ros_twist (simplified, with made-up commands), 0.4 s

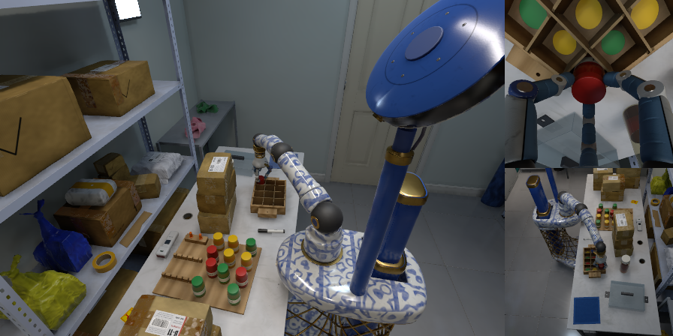R 409 -534 92, 0 -1 -100, 94 35 0, 42, tips 0 -29 146, 25 15 146, -25 14 147. Base. Camera 145 749 1041, 20 -81 -56, -98 -21 -3

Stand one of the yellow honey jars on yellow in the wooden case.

twist: {linear: {x: -0.002, y: 0.024, z: 0.087}, angular: {x: 0.00, y: 0.00, z: 0.00}}
gripper: {position: 0.056}
thumb: {thumb_x: 0.000, thumb_y: -0.015, thumb_z: 0.000}
index: {index_x: 0.012, index_y: 0.007, index_z: 0.000}
middle: {middle_x: -0.017, middle_y: 0.010, middle_z: 0.001}
cmd_vel: {linear: {x: 0.000, y: 0.000}, angular: {z: 0.000}}
